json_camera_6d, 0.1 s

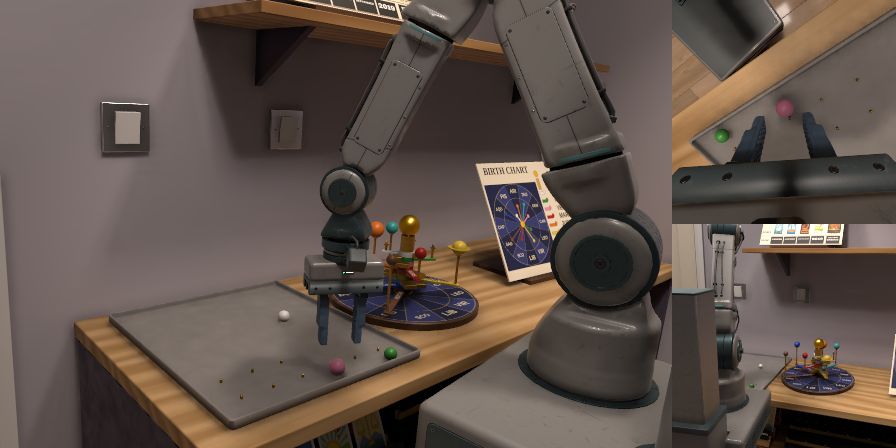R 6 167 859, -6 97 22, -97 0 -25, 41. Base. Camera 423, 6 -97 -22
{"arm": {"position": [0.006, 0.167, 0.859], "rotation": [0.241, 0.230, -0.943, -0.969, -0.001, -0.248], "gripper": 0.041}, "base": [0.000, 0.000, 0.000]}

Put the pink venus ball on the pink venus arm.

{"arm": {"position": [0.005, 0.174, 0.861], "rotation": [0.242, 0.231, -0.942, -0.968, -0.005, -0.250], "gripper": 0.041}, "base": [0.000, 0.000, 0.000]}
